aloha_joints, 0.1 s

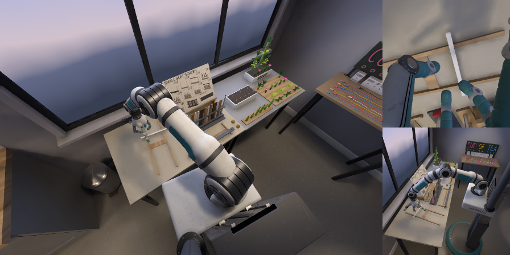R joints -22 66 69 1 45 90, 662 248 142, -1 0 -100, 37 -93 -1, 42, tips 0 -29 146, 112 -37 129, 17 23 147, -17 23 147, -113 -36 129. Torso joints 861. Base. Camera 9 160 1015, 50 -23 -83, -41 -91 0
[-0.387, 1.157, 1.203, 0.009, 0.793, 1.571, 0.26, 0.000, -0.029, 0.146, 0.112, -0.037, 0.129, 0.017, 0.023, 0.147, -0.017, 0.023, 0.147, -0.113, -0.036, 0.129, 0.861, 0.000, 0.000, 0.000]

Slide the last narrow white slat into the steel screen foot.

[-0.433, 1.290, 1.036, 0.009, 0.814, 1.766, 0.27, 0.000, -0.029, 0.146, 0.113, -0.037, 0.129, 0.017, 0.023, 0.147, -0.017, 0.023, 0.147, -0.113, -0.036, 0.129, 0.861, 0.000, 0.000, 0.000]
